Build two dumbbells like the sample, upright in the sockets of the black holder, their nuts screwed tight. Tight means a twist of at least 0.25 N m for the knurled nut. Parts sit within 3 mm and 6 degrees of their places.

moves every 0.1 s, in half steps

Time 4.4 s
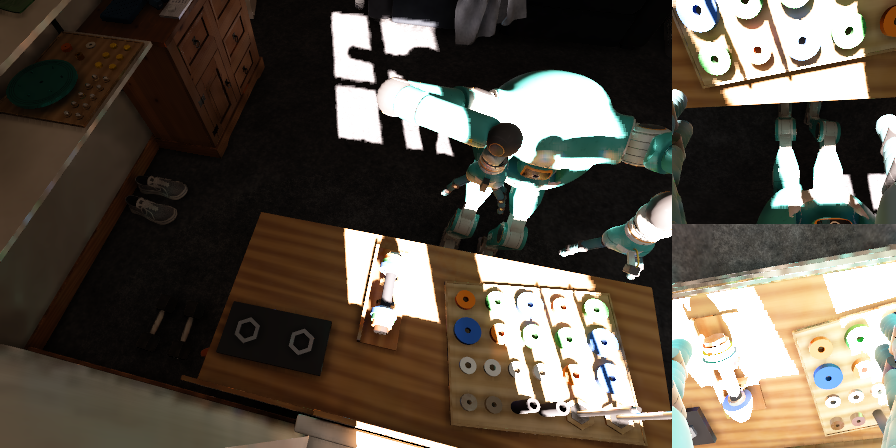C561 R582718386500600501594500465126t500425646i512574647m488574647e530675437 L646714337500600500406500535126t500575645i512426647m488426647e717670355

hold
R500494500e497510491 L500492500e499510492
R501478502e491520475 L501476502e495518480
R501460502498500501500e491516469 L501460502498500501500e492514477
R500450500e496508470 L500450500e490502482
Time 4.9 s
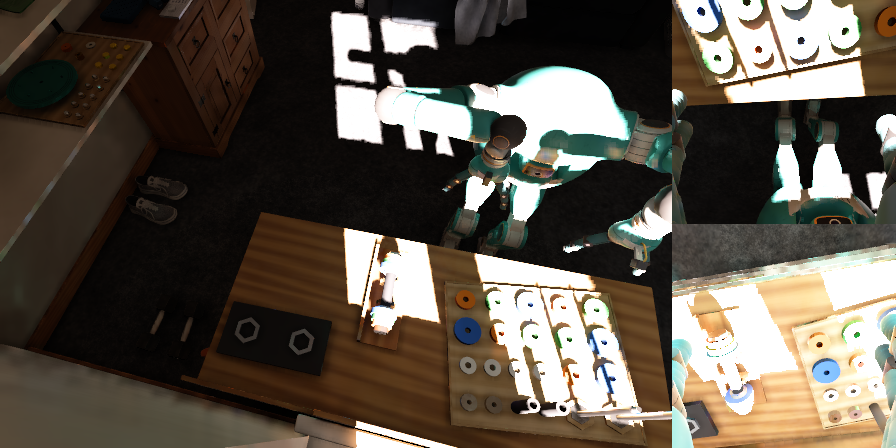C561 R583711386500600499594500466126t500425646i512574647m488574647e528677433 L646707338499600499407499535126t500575645i512426647m488426647e716673352

R500448500e502502470 L501448502e485496486
R498456501e503498473 L500456500e486494490
R500468500e504496480 L497470499e489492493
R499488498502500499500e502506482 L499488496502500499500e492500494
R499502496e502512487 L499502498e494512494
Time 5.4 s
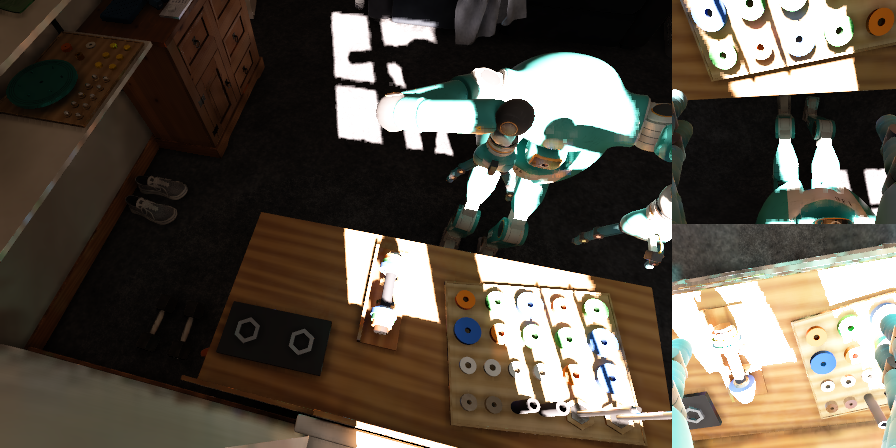C561 R582703386501600500594500466126t500425646i512574647m488574647e529678427 L646698337499600500406499535126t500575645i512426647m488426647e713671349

L499508498e494516494
Le497504499
hold
hold
R491508516e490490525 Lt500492500i500508500m500508500
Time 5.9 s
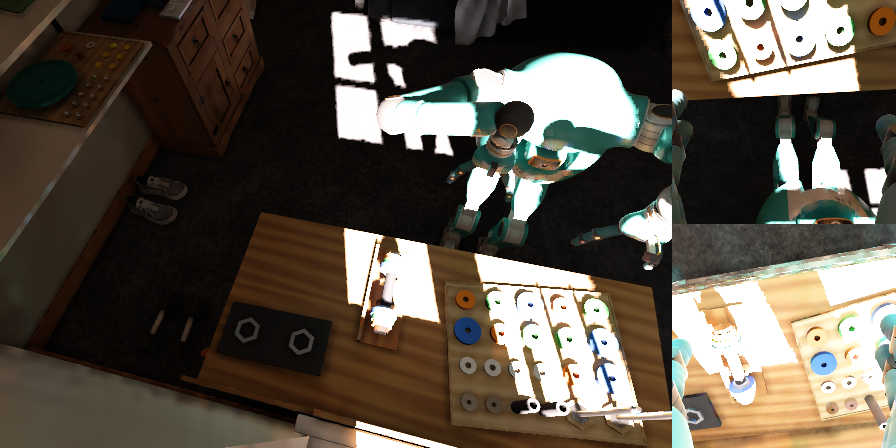C561 R582703386500600500594500466126t500425646i512574647m488574647e529679426 L646699337499600500406500535126t500575646i512426647m488426647e712673349

R479520531e478484552 Lt500488500i500512500m500512500
R465534550e469484581 Lt500489500i500511500m500511500
R455546565e463498600 Lt500491500i500511500m500511500
R449548573500500500500e465506612 Lt500493500i500511500m500511500
R448550575e474506619 Lt500494500i500511500m500511500
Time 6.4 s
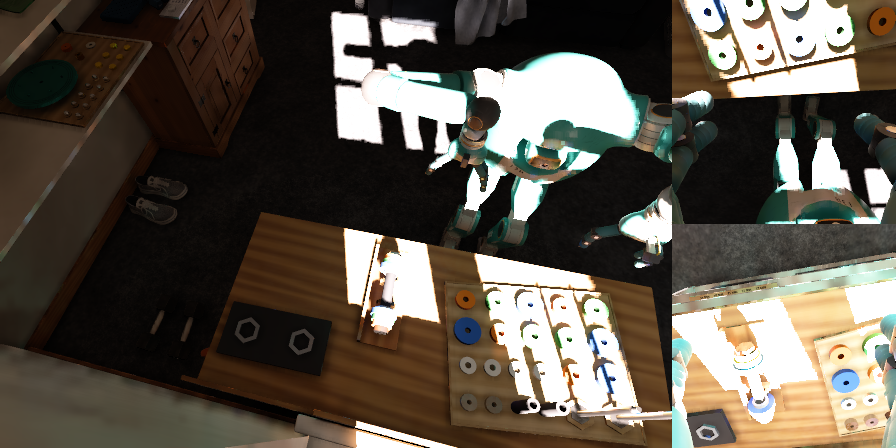C561 R571714402500600500594500466126t500425646i512574647m488574647e520678449 L646699337499600500406499535095t500558646i512446647m488446647e713673349

R450550575 Lt500494500i500511500m500511500
R449550573 Lt500494500i500511500m500511500
R447550573503500501500 Lt500493500i500511500m500511500
R448550575 Lt500492500i500511500m500511500
R448550575 Lt500491500i500512500m500512500
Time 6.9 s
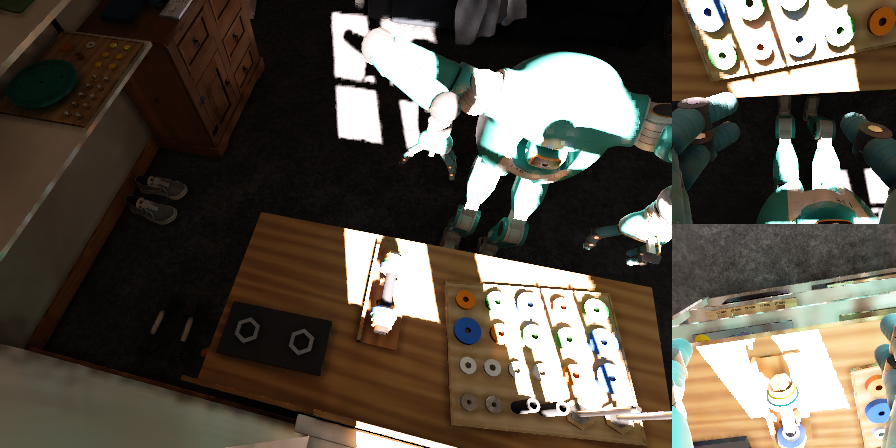C561 R557729422500600501594500465126t500425646i512574647m488574647e522674485 L646699337499600500406499535068t500548646i512462647m488462647e713673349

R451546572 Lt500491500i500512500m500512500
R462536556 Lt500491500i500512500m500512500
R473526537 Lt500490500i500506500m500506500
R478520529e548458534 Lt500489499i500505499m500505499
R480518528e569422522 Lt500488500
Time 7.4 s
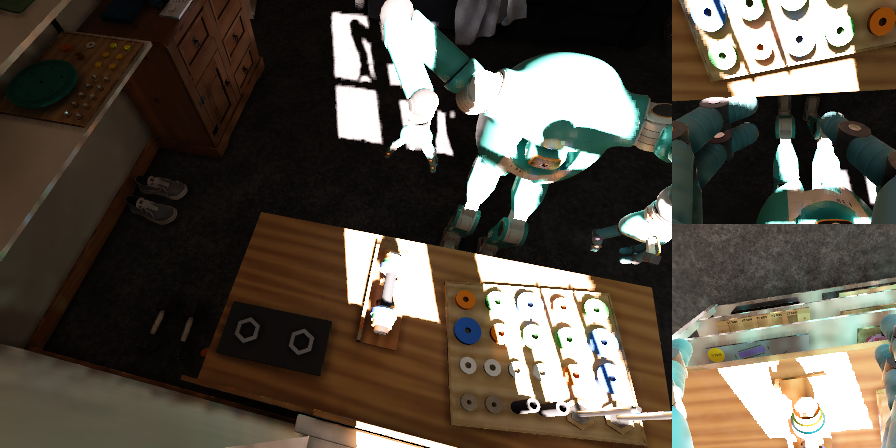C561 R549737434501600501594500465126t500425646i512574647m488574647e536665507 L646699337499600500406500535043t500535646i512474647m488474647e713673349

R479518531e580406506 Lt500495499i500506499m500506499
R468528543e576426505 Lt500498500i500501500m500501500
R455538558e541488532 Lt500494499i500503500m500503500
R458536557500500500500e508540552 L498500501t500498500i500498500m500498500
R470528542e491562554 Lt500494498i500503499m500503499
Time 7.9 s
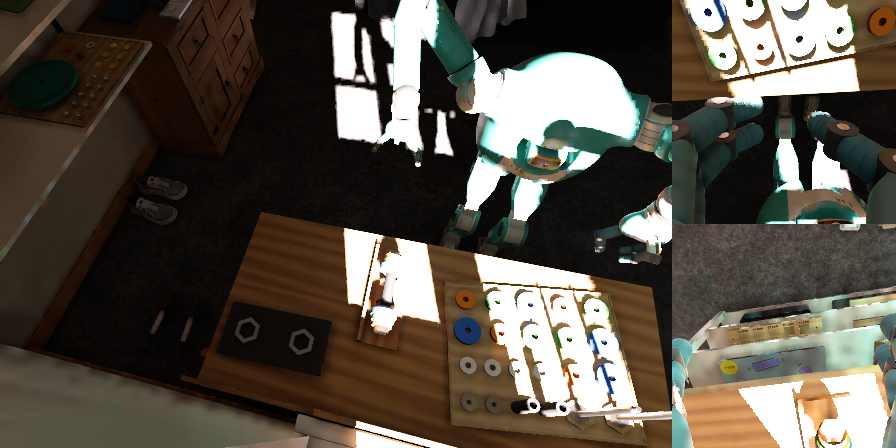C561 R540745446501600500594499465126t500425646i512574647m488574647e550655514 L646699337499600500406499535030t500526645i512478646m488478646e713673349

R485518524e490548533 Lt500499500i500498500m500498500
hold
Li500498501m500498501
Lt500501501
hold
hold
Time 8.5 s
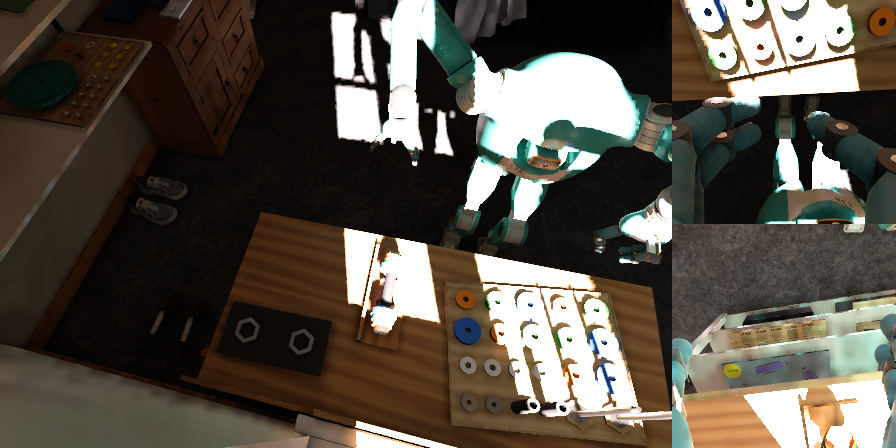C561 R538747449500600501594500465126t500425646i512574647m488574647e549661518 L646699337499600500406500535032t500525646i512476647m488476647e713673349

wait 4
L498502501503500501500
L495506504505500502500
L492512507508498506500
L489516512514496510500
L484518516517496513500e503528490
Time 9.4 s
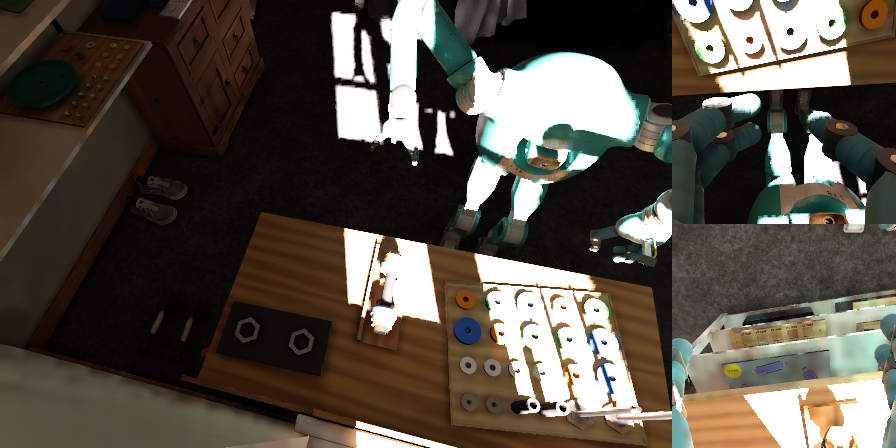C561 R538747449500600501594500465126t500425646i512574647m488574647e549661518 L644701339495600506406493534032t500525646i512476647m488476647e713675348

L481520519522496514500
L478522522527492516500
L477522525530490519500
L476520528534488520500
L476516529540486522500e509554490
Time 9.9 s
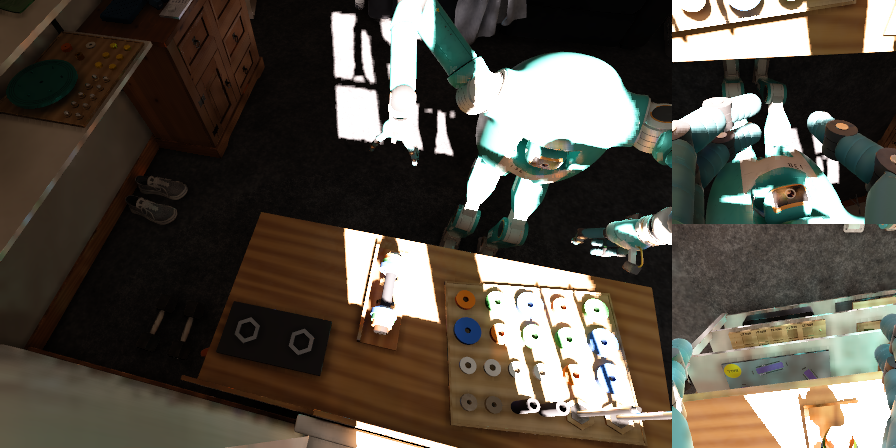C561 R538747449500600501594500465126t500425646i512574647m488574647e549661518 L638707346478593530407471522032t500525646i512476647m488476647e715685346

L474510528544484523500
L476506528548482523500
L478496522553478524500
L481490517559476524500e524572502
L484482508561474523500e525576506
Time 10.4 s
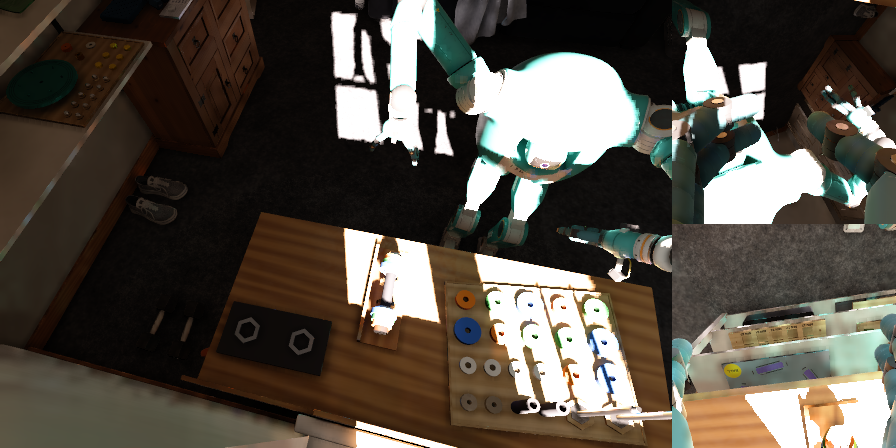C561 R538747449500600501594500465126t500425646i512574647m488574647e549661518 L631706354451562561415449485032t500525646i512476647m488476647e721701345

L490474497565470524500e531576510
L500466481571468522500
L509466465575468520500
L518464449577468520500
L531468432581466520500e543574534
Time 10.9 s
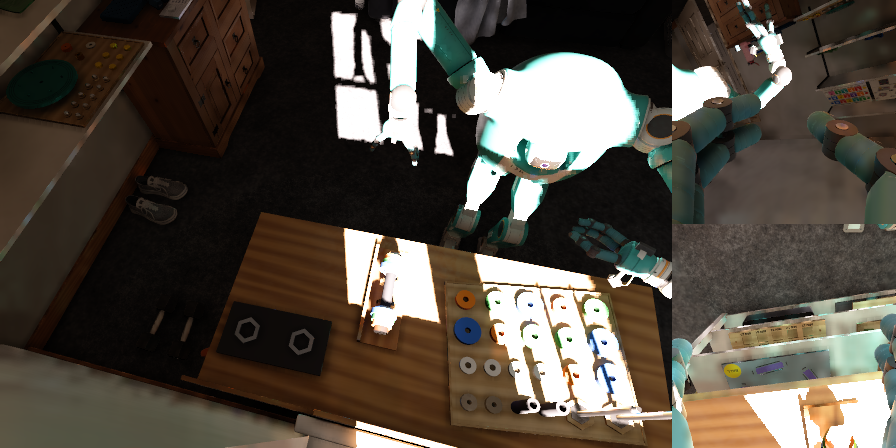C561 R538747449500600501594500465126t500425646i512574647m488574647e549662518 L631696347425505565438463431032t500525646i512476647m488476647e731720350

L546474414583466520500e545576539
L561484400585468519500
L574496391585468519500
L591508384586468521500
L608524380588470522500
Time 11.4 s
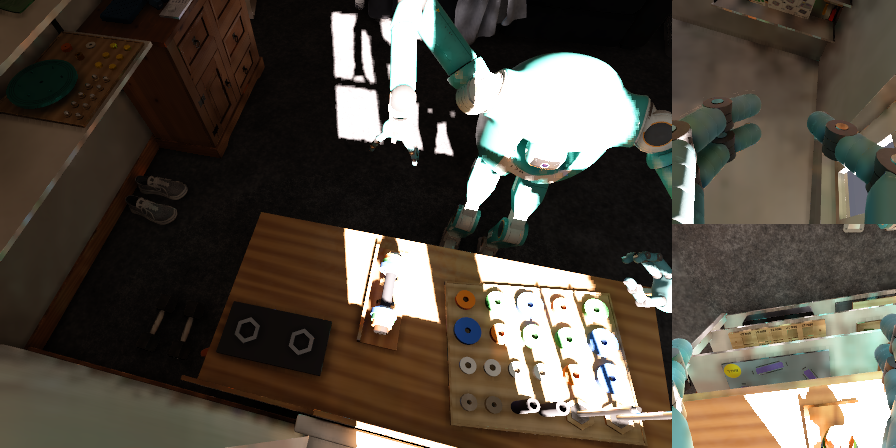C561 R538747449500600501594500465126t500425646i512574647m488574647e549662518 L649691318414453520466523409032t500525646i512476647m488476647e745738362

L627536377592472527500
L641542383592474533500
L657546390595478541500
L669550403597484549500
L668550422594490556500
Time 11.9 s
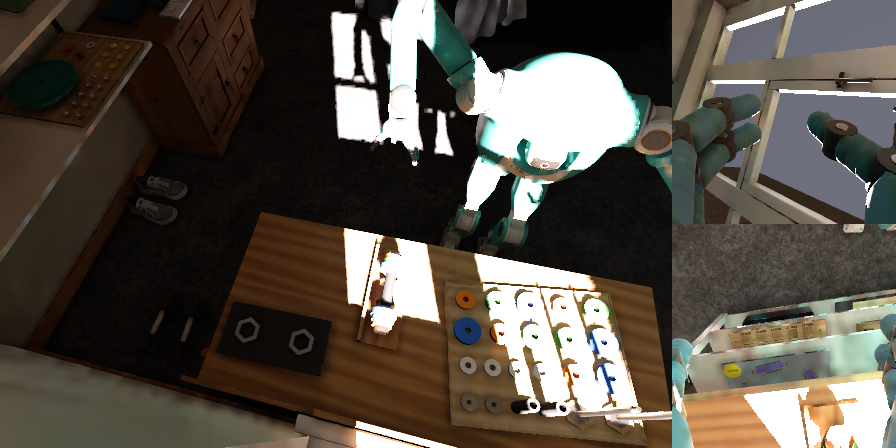C561 R538747449500600501594500465126t500425646i512574647m488574647e549662518 L684701288432439458466576444032t500525646i512476647m488476647e759748381

L660550442586494563500
L653550459578496566500
L647554472572496566500
L647558485566496568500
L656564497559492566500
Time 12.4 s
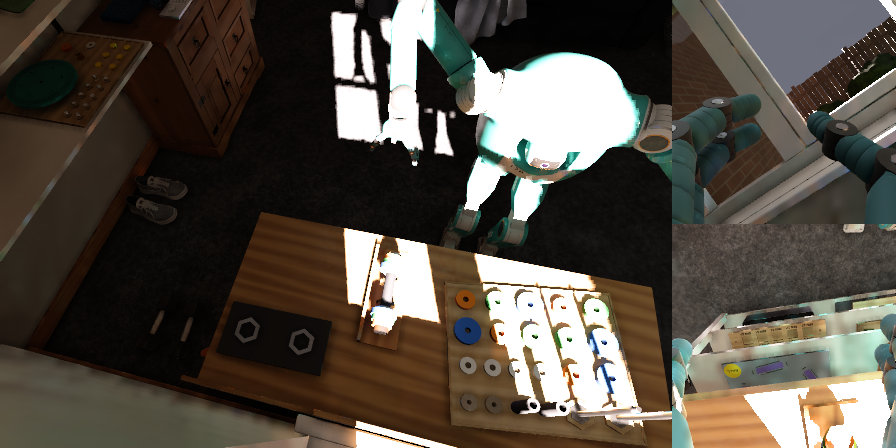C561 R538747449500600501594500465126t500425646i512574647m488574647e549662518 L733718274469463413418557505032t500525646i512476647m488476647e768751397

L666568508553486560500
L676572519546480552500
L682570530538474542500e517502554
L683564540530470532500e510504547
L680562549526470525500e508502542
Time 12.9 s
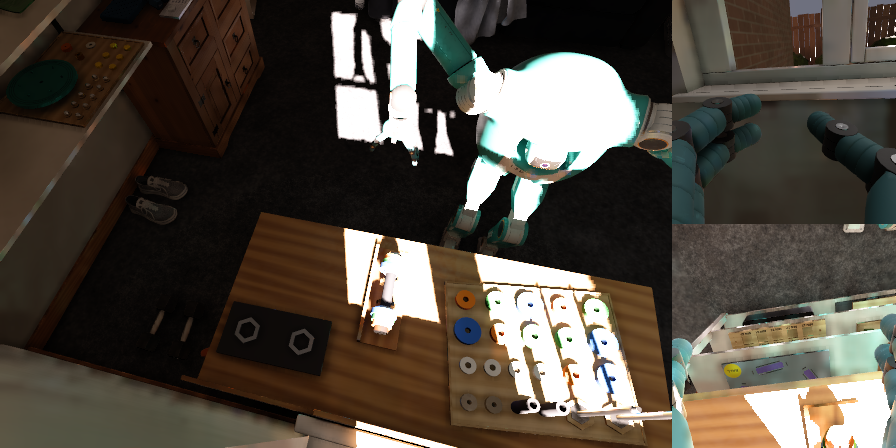C561 R538747449500600501594500465126t500425646i512574647m488574647e549661518 L781737280498493400401512501032t500525646i512476647m488476647e776749413

L672558556521468518500e509500537
L658550564519470512500e507498533
L639542564517472511500
L616534559512476509500
L595528554511480507500
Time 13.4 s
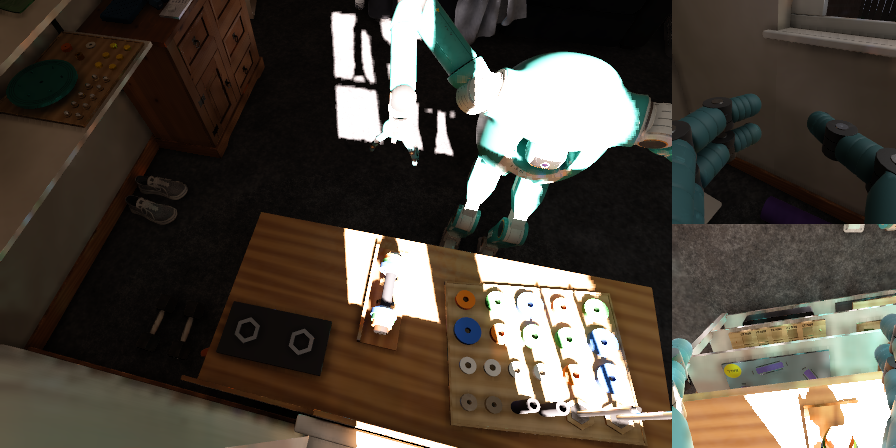C561 R538747449500600501594500465126t500425646i512574647m488574647e549661518 L822750296523511403403501477032t500525646i512476647m488476647e778748422

L575518546508484506500
L554514534505488502500
L533510522503492501500
L517506511
hold
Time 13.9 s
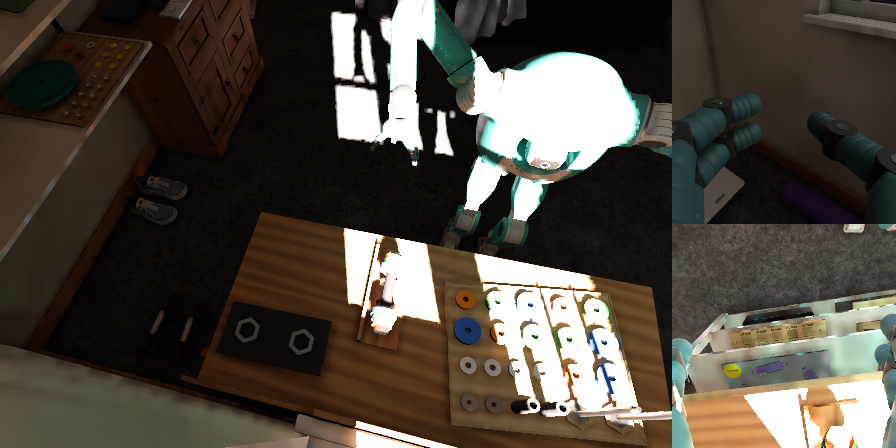C561 R538747449500600501594500465126t500425646i512574647m488574647e549661518 L835754305532516406405499468032t500525646i512476647m488476647e780746425

hold
hold
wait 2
B501499500
B501497499
B502494498
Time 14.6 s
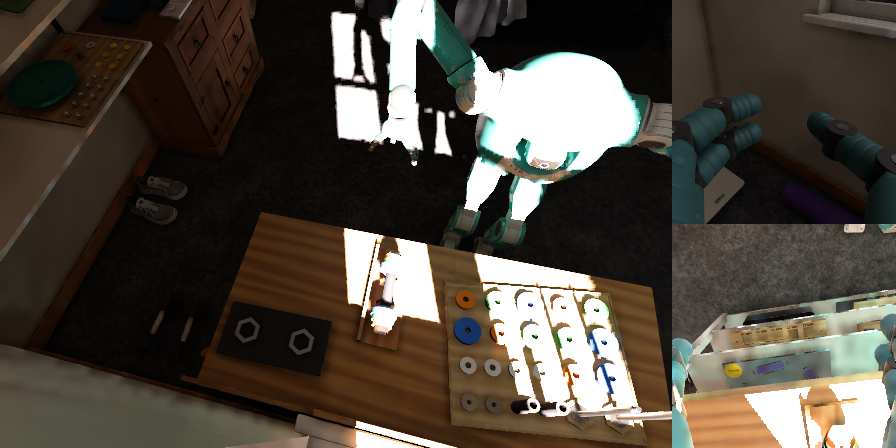C561 R537747449500600501594500465126t500425646i512574647m488574647e548661518 L834754304531516406405499468032t500525646i512476647m488476647e779746425

B504491497
B505488497
B506486496
B507484496
B508481495
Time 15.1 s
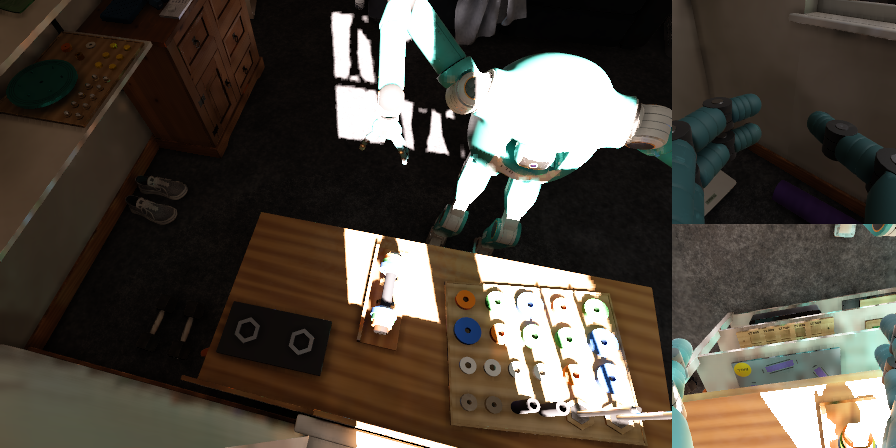C561 R530747451500600501593500464126t500425646i512574647m488574647e542661519 L825754302530516406405499469032t500525646i512476647m488476647e771746423

B509479494
B511477493
B511475493
B512473493
B513471492
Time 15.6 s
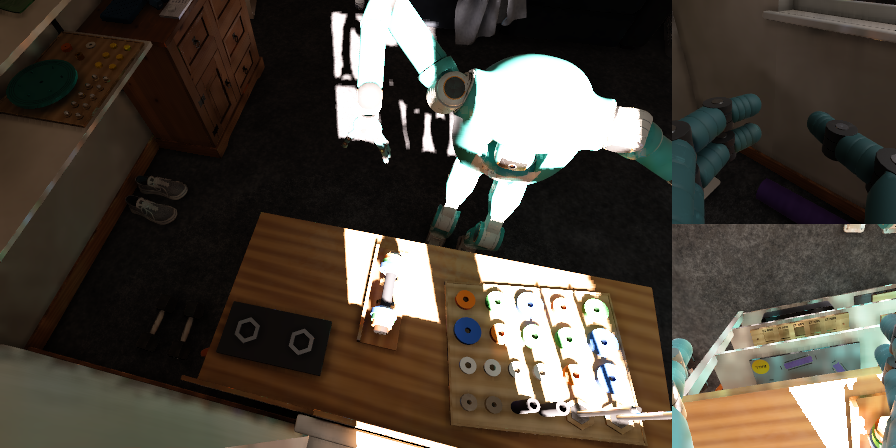C561 R513747453500600501592500461126t500425646i512574647m488574647e529661521 L804754296528516405404499472032t500525646i512476647m488476647e756746419

B513469491
B514467491
B515466491
B515465491
B515463490
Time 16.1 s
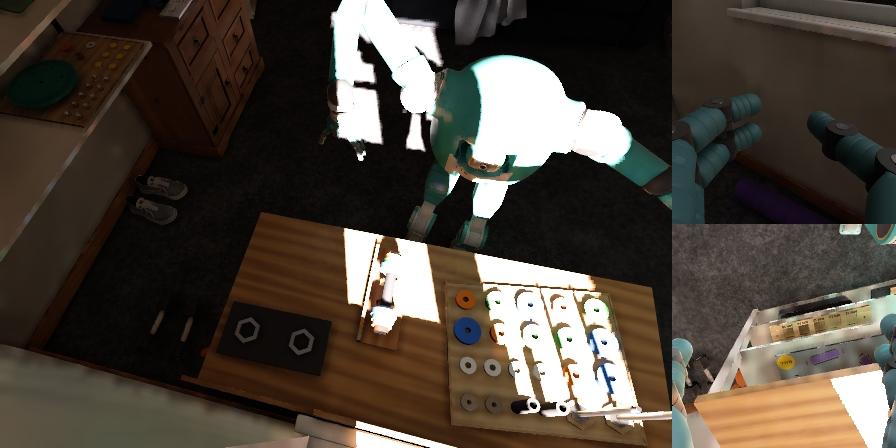C561 R493747458500600501591500458126t500425646i512574647m488574647e511661525 L778754290524516404403499475032t500525646i512476647m488476647e734746415

B516462489
B517462489
B517461489
B517461489
B517460489
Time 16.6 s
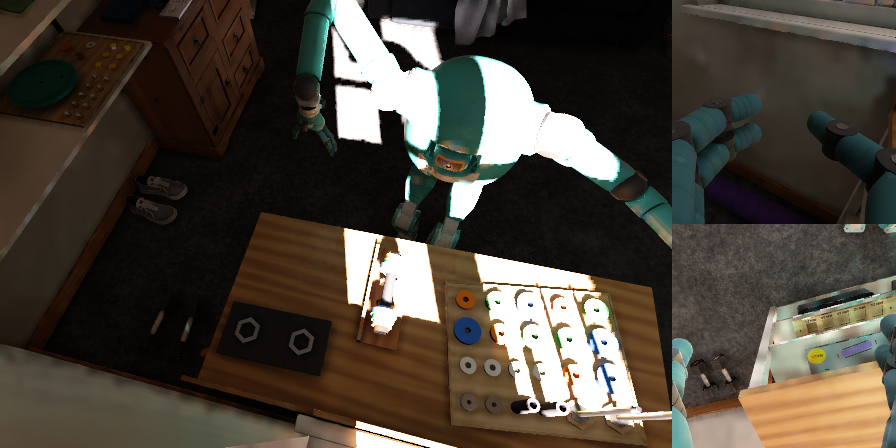C561 R469747464500600501589500454126t500425646i512574647m488574647e491661530 L747754285520516403402499479032t500525646i512476647m488476647e709746411

B517460489
B517460489
B517461489
B517461490
B516461490
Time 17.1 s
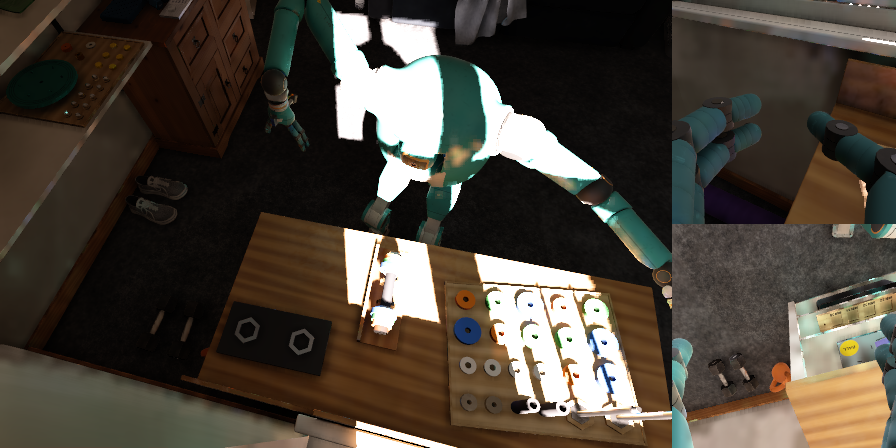C561 R446747471500600501587500451126t500425646i512574647m488574647e470661536 L716754280516516403401499483032t500525646i512476647m488476647e683746408

B516462490
B516463489
B515465490
B515466491
B514467491
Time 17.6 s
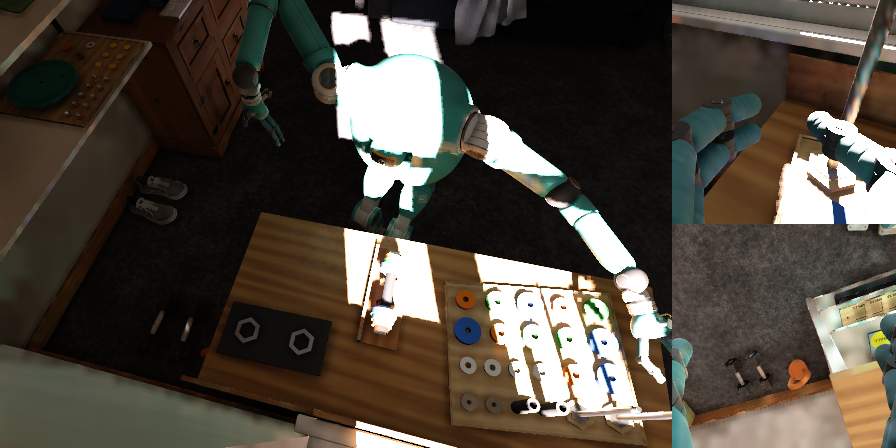C561 R427747477500600501585500448126t500425646i512574647m488574647e451661543 L690754278513516402401499487032t500525646i512476647m488476647e659746407

B514468491
B513470491
B512472492
B511474493
B510476494
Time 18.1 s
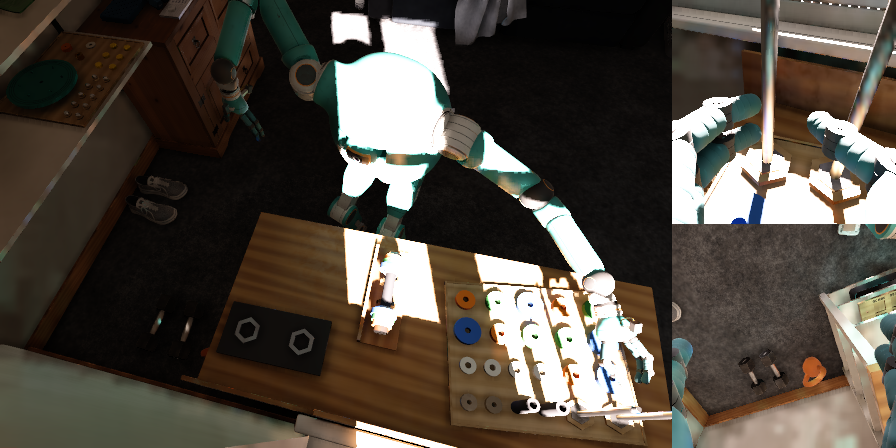C561 R408747484500600501583500445126t500425646i512574647m488574647e436661548 L665754276510516402400499490032t500525646i512476647m488476647e640746406

B510478494
B509481494
B507483495
B506485496
B505488497
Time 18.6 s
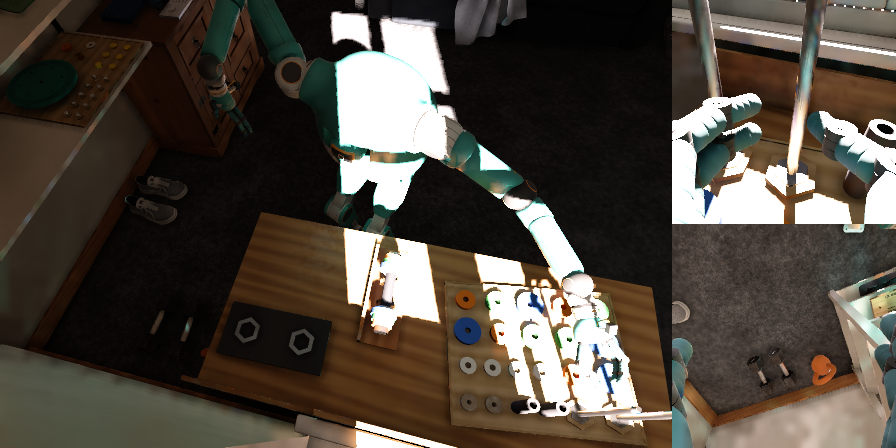C561 R398747489500600500582500443126t500425646i512574647m488574647e426661552 L651754275508516402400499492032t500525646i512476647m488476647e627746406

B504490497
B503493498
B502496499
hold
hold
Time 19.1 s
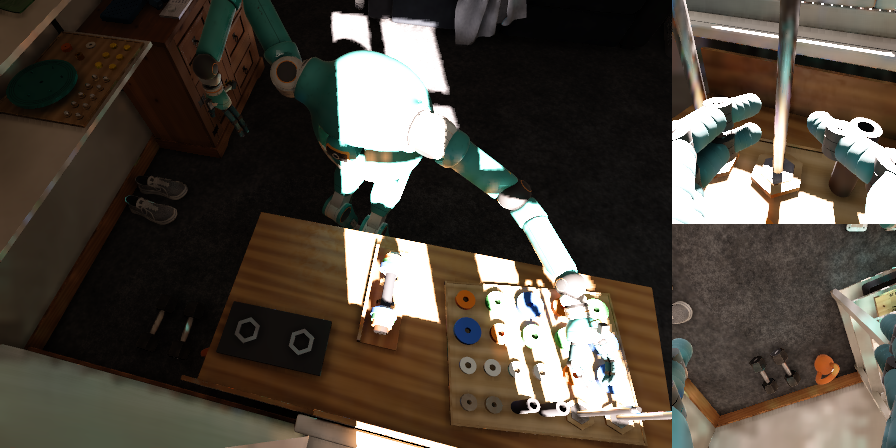C561 R395747490501600501582500443126t500425646i512574647m488574647e423661554 L647754275507516402400499493032t500525646i512476647m488476647e624746406

L504506482500502500500
L506512462502504499500
L506514443
L504516433502502499500
L502512444502502499500
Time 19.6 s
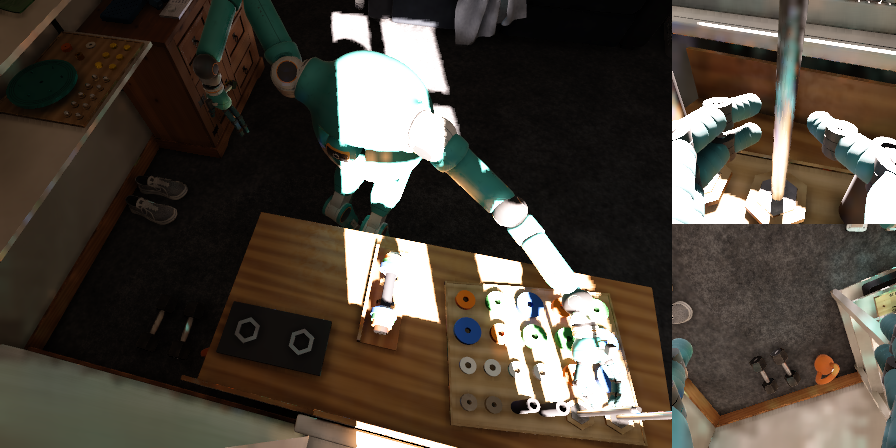C561 R395747490500600501582500443126t500425646i512574647m488574647e423661553 L648757262505517402400499495032t500525646i512476647m488476647e617746391

L500508464
L502504482
hold
hold
hold
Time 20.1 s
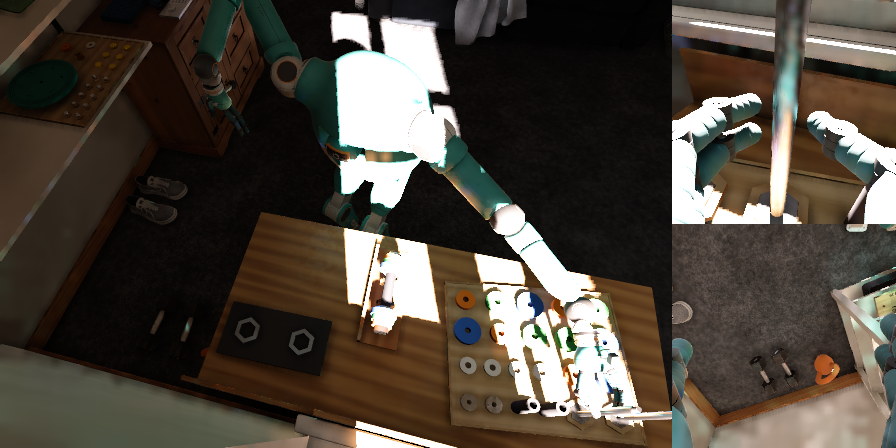C561 R395747490500600501582500443126t500425646i512574647m488574647e423661553 L648757259505517402400500495032t500525646i512476647m488476647e613745384

Lt500495500i500504500m500504500
Lt500494500i500505500m500505500
Lt500494500i500505500m500505500
Lt500494500i500505500m500505500
Lt500494500i500505500m500505500
